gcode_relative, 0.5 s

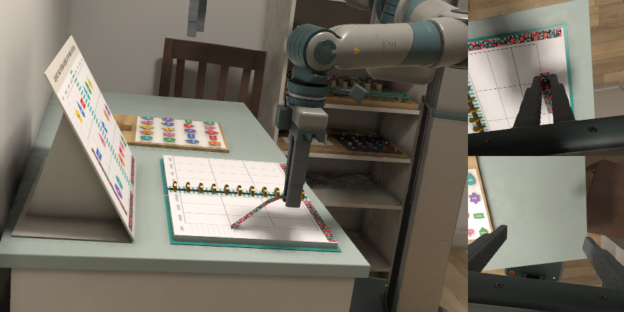R 624 -17 232, 0 0 -100, 0 -100 0, 128. L 290 869 75, 0 1 -100, -25 97 1, 15. Base. Camera 300 2033 478, 8 -96 -28, -99 -12 11

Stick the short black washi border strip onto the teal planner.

T2 G91 G1 X-24.4 Y-6.4 Z-37.5 A0.0 B0.0 C0.0 S0.4
